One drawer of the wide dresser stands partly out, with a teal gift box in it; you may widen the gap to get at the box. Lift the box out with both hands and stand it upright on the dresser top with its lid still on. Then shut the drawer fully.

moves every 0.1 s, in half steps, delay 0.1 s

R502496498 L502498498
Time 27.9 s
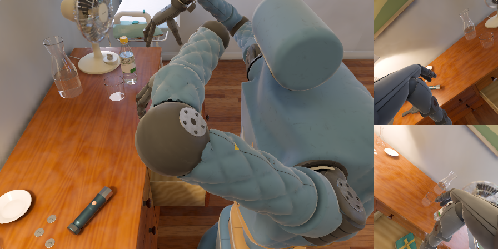C543 R473620490500600500400500499096t517487622i529606624m506607625r482607621e549620521 L482614389500600500600500501096t517513622i529394623m506393625r482393621e492563312

Lt507496501i500497499m500499500
Lt537474501i501488494m500491499r500496499
Lt558444488i503473483m500475493r499487495
Lt551419468i504468476m500462483r497473485
Lt512412454i503476481m500466480r497470480
Lt484435462
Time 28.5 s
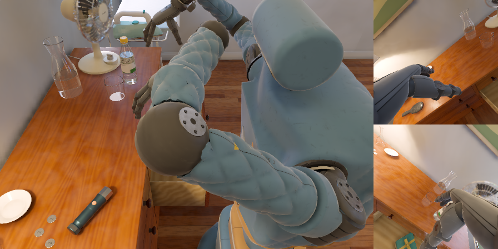C543 R473620490500600500400500499096t517487622i529606624m506607625r482607621e549620521 L482614389500600500600500501076t576463612i531372611m506368618r481379616e492563312

Li501495494m500492492
Li500498498m500497496r499495495
Lt494496498
Rt505503501i500504499m500501500 Lt496498499
Rt529521503i502515492m500511498r500504499
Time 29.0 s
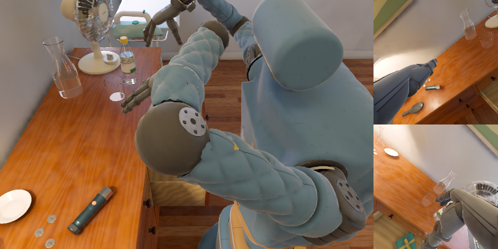C543 R473620490500600500400500499096t517487622i529606624m506607625r482607621e549620521 L482614389500600500600500501027t560398574i533361601m506347602r478356598e492563312

Rt553554492i503528483m500528491r498517493 Li500499499
Rt550582471i504534474m500539482r497526487
Rt526578463i503524480m500533479r497532477
Rm500520483r498523481 Li500499499
Rt495520489i501507492m500510488r498514485
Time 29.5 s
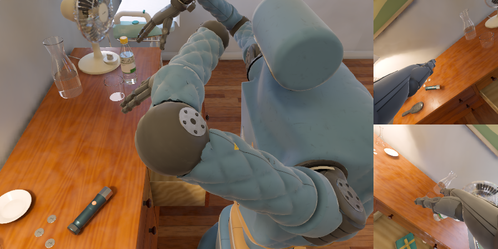C543 R473620490500600500400500499064t579563600i533639601m506646609r479633608e549620521 L482614389500600500600500501027t557397574i533360600m506347601r478356597e492563312

Rt496508495
Rt497504497i500503496m500499502r500500499 Li500499499
R498504498498502494500i500496504m500491511r501494507 L502504502502500498500
R490512499495506486500i499491510m500485515r501488513 L497514512504498492500
R480524501487510475500i499492508m500488511r502485514 L493528522509498486500i500499499
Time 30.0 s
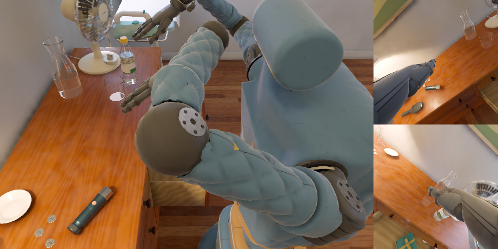C543 R473620490502600499400502499045t571587586i533643596m506653602r478645596e549619521 L482614389501600500600499501027t557397574i533359598m506347601r478356597e492563312

R474532505480512465500i499494505m500486511r502484513 L490540532513498481500
R476536507474514463500i499495503m500492506r502481512 L492550540517496477500
R482538507468514462500i499495503m500490507r501489507 L495558548519494475500i500499499
R488538507464516464500i499495502m500489506r501492504 L499560552523494475500
R491534510462516466500i499494502m500490505 L501560552525494475500
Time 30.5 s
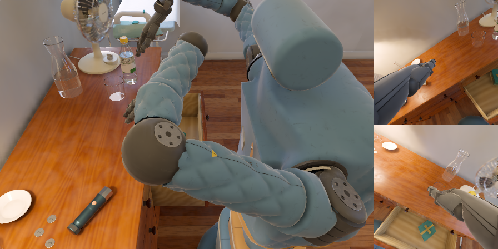C543 R468630491532592477406534506027t571587586i531627612m506634618r481620616e547601521 L480627400520597513598480503028t557397574i533358597m506347601r478356597e485575316

R495534510462516470500i499490504 L509558553525492477500
R501534510459518472500i500500499m500497501r500497501 L513558553527490479500e481556517
R505534510459520472500t497502499i499495502m500494503r501494503 L519556555527490479500e483560513
R509534513459520474500t500500501m500500501r500500501 L523554553529488481500e485564515
R513532513459522476500t501500500m500501500r500502499 L527552554529486483500
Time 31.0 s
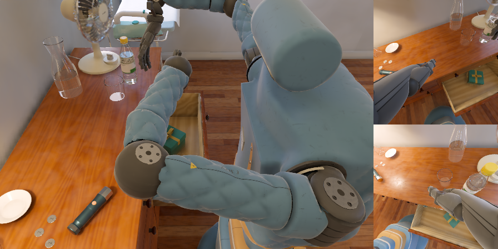C543 R467640493549560437423564500016t569588585i531619615m506621625r481613619e540598519 L484644418539583539590456503028t558397574i533357597m506347601r478356597e478595322

R519534513457524476500i500499501 L531554554529486483500
R521536515459526478500m500501499 L533554554527486483500
R523536517461528480500 L533552554527484483500
R527536519463532480500 L533552554527484483500e505598524
R531538522463536480500 L531554552527484483500e511616523
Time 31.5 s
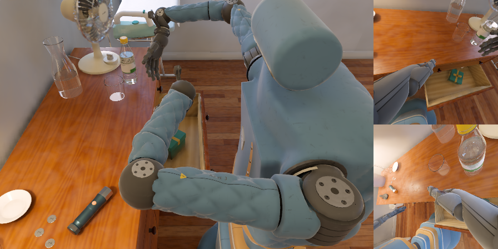C543 R470648496541523412435576490016t571588586i530617616m506624624r481616618e541605520 L491657433544565562582443502028t558397574i533357597m506347601r478356597e477610326

R533540524467538480500 L527554554525484481500e523622523
R535542526473540481500 L521556553523484479500e533616524
R537540528479544481500 L517552549521486481500e541610522
R540542530485548481500 L514550543519488483500
R536540534495548482500 L508540534515492485500
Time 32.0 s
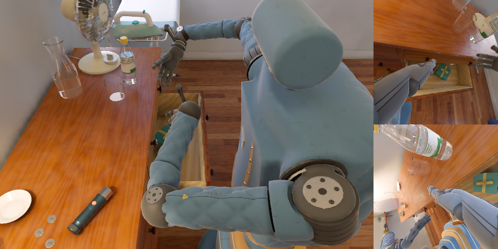C543 R477659504506491401446583489016t571588586i530617616m506624623r481617618e557624521 L498672448544541580570429498028t558397574i533357597m506347601r478356597e484641333

R532540538503548480500 L503528522511494489500
R528536538509548480500e573532476 L501516512506496492500
R526532535513544481500e563526475
R519524529515536483500e547520478
R511516521513526489500e531514484
